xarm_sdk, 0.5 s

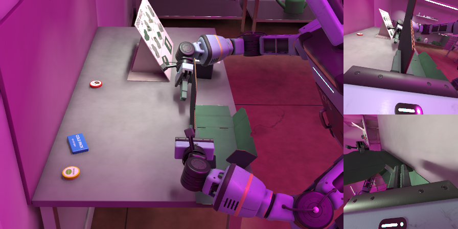R 571 -266 74, 11 86 -49, 21 -50 -84, 5. L 578 65 150, -9 -100 0, -100 9 -3, 3. Base. Camera 742 1122 888, -8 -84 -54, -100 8 2
right.set_servo_cartesian([570.8, -265.9, 74.4, -120.4, -13.6, 0.8])
right.set_gripper_position(41)
left.set_servo_cartesian([578.1, 65.3, 149.9, -83.4, -88.5, 167.9])
left.set_gripper_position(20)
base.move(0.0, 0.0, 0.0)

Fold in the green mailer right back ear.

right.set_servo_cartesian([528.2, -221.5, 45.1, -122.6, 0.5, -9.5])
right.set_gripper_position(2)
left.set_servo_cartesian([578.2, 65.4, 139.9, -99.0, -88.9, 183.8])
left.set_gripper_position(0)
